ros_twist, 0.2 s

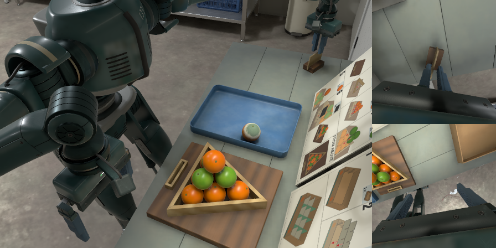R 342 -377 278, 0 0 -100, 0 -100 0, 110. L 480 606 80, 1 0 -100, -94 33 -1, 16. Base. Camera 648 -583 781, -39 61 -69, 86 50 -5

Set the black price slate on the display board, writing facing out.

right_twist: {linear: {x: 0.000, y: 0.000, z: 0.000}, angular: {x: 0.00, y: 0.00, z: 0.00}}
right_gripper: {position: 0.110}
left_twist: {linear: {x: 0.003, y: -0.005, z: -0.080}, angular: {x: 0.00, y: 0.00, z: 0.00}}
left_gripper: {position: 0.016}
cmd_vel: {linear: {x: 0.000, y: 0.000}, angular: {z: 0.00}}
